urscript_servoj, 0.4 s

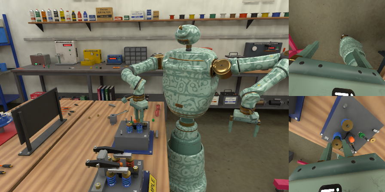R joints 89 15 -87 77 -132 109 37, 526 -51 186, 0 1 -100, -18 -98 -1, 33. L joints 41 112 -70 139 94 -64 70, 223 431 136, 0 0 -100, 30 -95 1, 110. Torso joints 355. Base. Camera 1199 555 661, -72 -60 -35, -64 77 -1
servoj([1.5572, 0.2583, -1.5156, 1.3463, -2.2986, 1.8994, 0.6541]) # right
rq_move(179) # right
servoj([0.7131, 1.9516, -1.2169, 2.4250, 1.6444, -1.1233, 1.2158]) # left
rq_move(0) # left
set_torso([0.355])
set_base([0.000, 0.000, 0.0000])

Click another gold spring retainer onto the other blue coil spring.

servoj([1.5493, 0.2618, -1.5167, 1.3495, -2.3020, 1.8905, 0.6582]) # right
rq_move(255) # right
set_base([0.000, 0.000, 0.0001])
